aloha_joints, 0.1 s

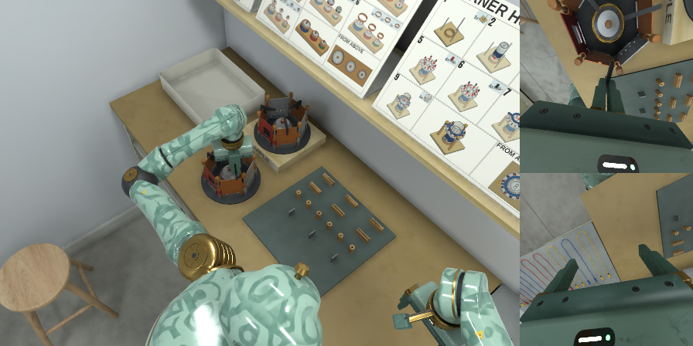R joints 133 28 -94 105 -96 116 -142, 402 -89 323, 0 0 -100, 0 100 0, 110. L joints 124 111 -99 112 142 -137 -53, 275 558 168, -1 -5 -100, 95 -30 1, 5. Torso joints 303. Base. Camera 21 -150 1169, 25 53 -81, 90 -45 -1
[2.165, 1.933, -1.723, 1.948, 2.483, -2.400, -0.931, 0.05, 2.319, 0.487, -1.636, 1.825, -1.675, 2.023, -2.472, 1.00, 0.303, 0.000, 0.000, 0.000]

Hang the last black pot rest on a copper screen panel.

[2.205, 1.968, -1.770, 1.907, 2.427, -2.400, -1.038, 0.00, 2.320, 0.487, -1.637, 1.825, -1.675, 2.023, -2.473, 1.00, 0.303, 0.000, 0.000, 0.000]
